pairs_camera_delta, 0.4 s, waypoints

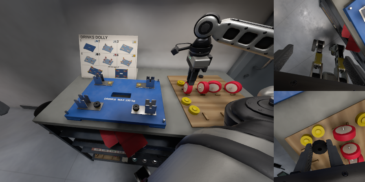R 249 -50 422, 14 75 65, 21 -66 72, 31. L -327 57 159, 0 74 67, 83 -37 42, 110. Base. Head -34 42. Camera 1257, 0 -74 -67

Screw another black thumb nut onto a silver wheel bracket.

R: position x=-148 y=-36 z=+41 rotation rx=+1.1 ry=-18.0 rz=-19.4 grip=-31 | base forward=+0 left=+0 turn_left=+0.0
